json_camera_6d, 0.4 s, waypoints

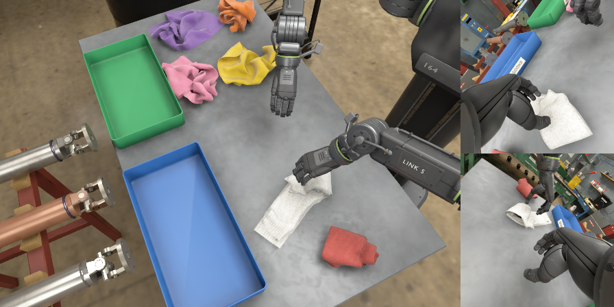R 158 -135 930, 4 48 88, -12 87 -47, 40, tips 13 13 104, 17 66 105, 4 66 106, -10 66 102, -23 68 92. L 211 46 858, 11 47 88, 99 -12 -6, 42, tips 12 -12 104, 18 -66 105, 3 -67 105, -10 -67 102, -23 -68 92. Base. Camera 1679, -3 -48 -88
{"right": {"position": [0.158, -0.135, 0.930], "rotation": [0.993, 0.086, -0.087, -0.117, 0.873, -0.473], "gripper": 0.040, "thumb": [0.013, 0.013, 0.104], "index": [0.017, 0.066, 0.105], "middle": [0.004, 0.066, 0.106], "ring": [-0.010, 0.066, 0.102], "little": [-0.023, 0.068, 0.092]}, "left": {"position": [0.211, 0.046, 0.858], "rotation": [-0.075, -0.875, 0.479, 0.991, -0.119, -0.062], "gripper": 0.042, "thumb": [0.012, -0.012, 0.104], "index": [0.018, -0.066, 0.105], "middle": [0.003, -0.067, 0.105], "ring": [-0.010, -0.067, 0.102], "little": [-0.023, -0.068, 0.092]}, "base": [0.000, 0.000, 0.000]}

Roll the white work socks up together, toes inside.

{"right": {"position": [0.158, -0.135, 0.930], "rotation": [0.993, 0.086, -0.087, -0.117, 0.874, -0.472], "gripper": 0.040, "thumb": [0.013, 0.013, 0.104], "index": [0.017, 0.066, 0.105], "middle": [0.004, 0.066, 0.106], "ring": [-0.010, 0.066, 0.102], "little": [-0.023, 0.068, 0.092]}, "left": {"position": [0.258, 0.047, 0.866], "rotation": [0.006, -0.882, 0.471, 0.969, 0.121, 0.214], "gripper": 0.042, "thumb": [0.013, -0.012, 0.104], "index": [0.018, -0.066, 0.105], "middle": [0.003, -0.067, 0.105], "ring": [-0.010, -0.067, 0.102], "little": [-0.023, -0.068, 0.092]}, "base": [0.000, 0.000, 0.000]}
